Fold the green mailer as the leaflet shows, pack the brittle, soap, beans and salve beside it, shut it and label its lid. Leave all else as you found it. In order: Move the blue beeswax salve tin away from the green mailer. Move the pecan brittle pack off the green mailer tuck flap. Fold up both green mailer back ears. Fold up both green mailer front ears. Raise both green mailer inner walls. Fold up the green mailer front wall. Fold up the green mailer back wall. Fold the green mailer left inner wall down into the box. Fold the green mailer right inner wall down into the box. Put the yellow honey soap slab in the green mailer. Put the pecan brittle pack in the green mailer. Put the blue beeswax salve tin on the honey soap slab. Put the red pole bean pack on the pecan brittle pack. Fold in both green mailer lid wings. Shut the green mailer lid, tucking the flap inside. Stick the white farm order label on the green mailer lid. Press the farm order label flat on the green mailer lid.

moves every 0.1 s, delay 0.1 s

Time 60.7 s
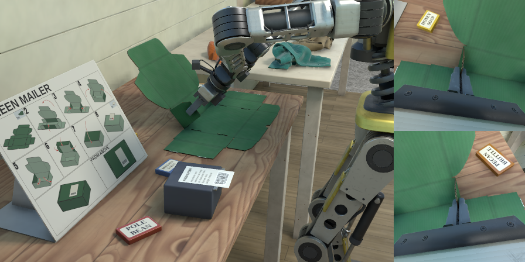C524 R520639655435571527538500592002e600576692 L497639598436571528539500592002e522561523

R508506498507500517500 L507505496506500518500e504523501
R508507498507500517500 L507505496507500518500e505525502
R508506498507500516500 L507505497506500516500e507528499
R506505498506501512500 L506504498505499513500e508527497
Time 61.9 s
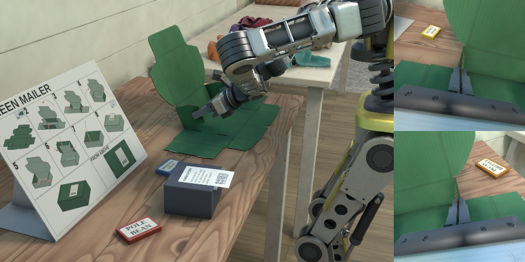C524 R522640654425558531538500592002e602581691 L499640597426559532539500592002e524569521

R492499505493501483500 L491497503493499484500e495478504
R492499505493501483500 L491498502493500484500e495476506
R492500505494501483500 L491499502493500484500e496479508
R492501505494500483500 L491500503493499484500
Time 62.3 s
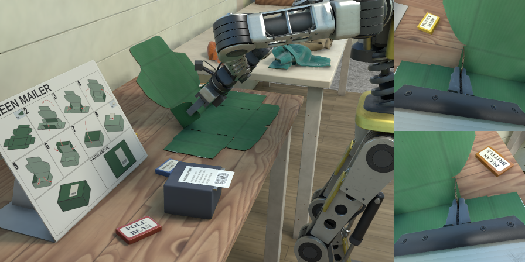C524 R519638655441577524538500592002e598573692 L495639599443578525540500592002e522560523

R493501504494500484500 L492500503493499485500
R494501503495500487500 L494500502494499488500
R497501502497501491500 L497500501496499492500
R499501501
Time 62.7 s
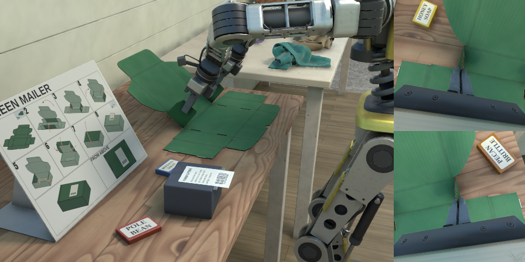C524 R516638657457588518538500592002e594570691 L492638600458589518539500592002e521556527

hold
hold
hold
R500501501500500499540 L499501499500500500540
R500501501500500499540 L499501499500500500540
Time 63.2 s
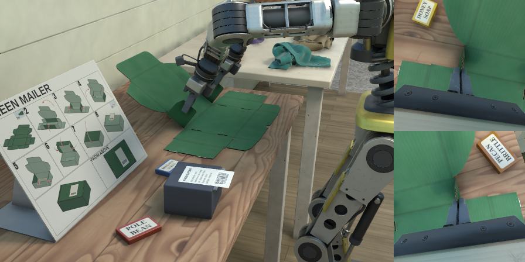C524 R516638657457589518539500592004e594570690 L493638600458589518539500592002e521556527

R499500500500500500540 L499500500500500501540
L500499501500500501522
hold
hold
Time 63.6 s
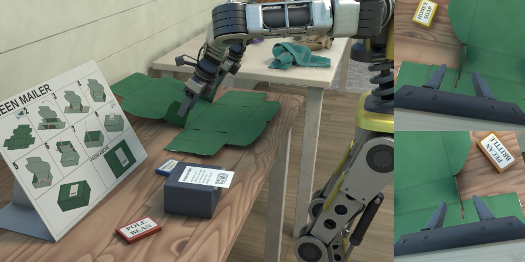C524 R516638657458589518539500592059e594570690 L492638600458589517539500592060e521556527

R503500499500500499500 L503500499500500499500
R511501496499500497500 L510500495499500496500
R522501492497500493500e505495505 L520501490497500493500
R535501488495500490500e507493507 L532501484496500490500
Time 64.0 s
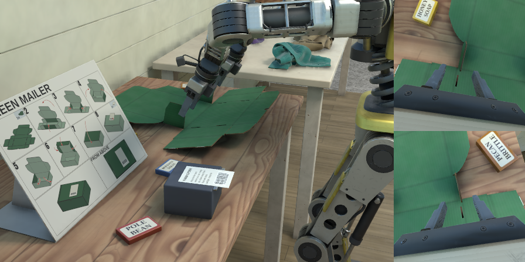C524 R519639656461590517539500592059e595569691 L495638598461591516539500592060e521555525

R543502488494500488500 L540503478495500488500
R548506491494500487500 L542505473496500487500e502496482
R549509494493500488500 L540508470497500486500e503496479
R549510496493500489500 L537510467497500486500e505502473
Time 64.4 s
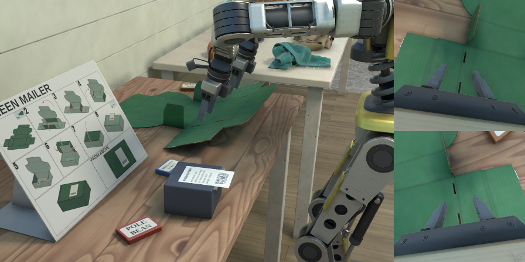C524 R538640651477597509539501592059e602568696 L512640589478597511539499592060e522553517

R549511499493499489500 L535511466497501487500e506503473
R548511500493499489500 L534511466498501488500
R543510500493500491500 L531510470499500489500
R533508499495500493500 L524508477499500492500
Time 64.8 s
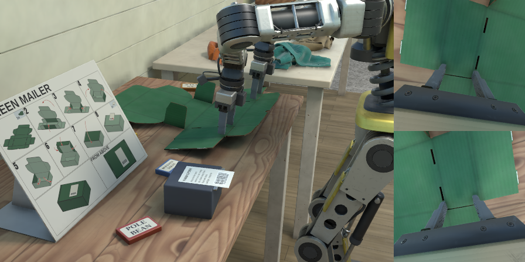C524 R558644651492600498538505592059e613569701 L526644574496600508539494592060e525555506

R521505499497500496500 L515505486499500495500
R509502500498500498500 L507502494499500497500
hold
hold
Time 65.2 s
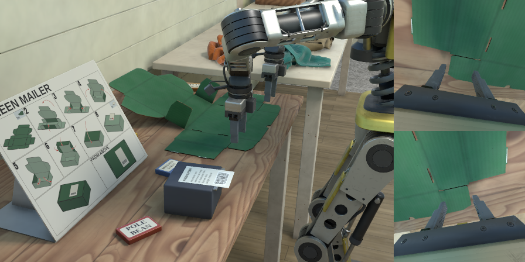C524 R566646650497600494539507592059e616569702 L532646569503600507538493592060e526556503

hold
L499500500
hold
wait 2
R500507501498499501500 L501507500502500499500
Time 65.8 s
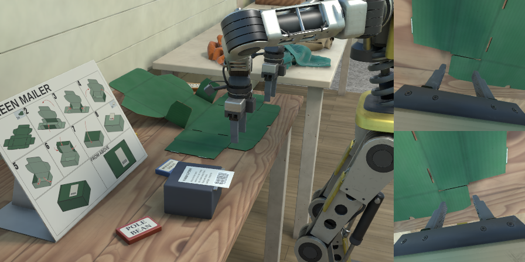C524 R566646650497600494539507592059e616569702 L532646569503600506538493592060e526556503

R500514501496499502500 L502514500504500498500
R500517501496500501500 L502517499504500499500
R500515499 L501515500
R499510497 L501509502
